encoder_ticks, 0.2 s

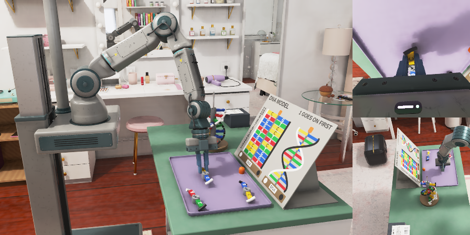R joints -3 54 -31 113 35 14 39, 487 -238 780, 2 -31 -95, 100 4 0, 13. Torso joints 533. Base. Camera 259 -1268 1319, 12 95 -30, 99 -13 -2
2009,2659,1692,3337,2442,2205,2492,13,533,0,0,2048

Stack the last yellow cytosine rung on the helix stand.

1985,2593,1659,3362,2403,2235,2466,0,533,0,0,2048
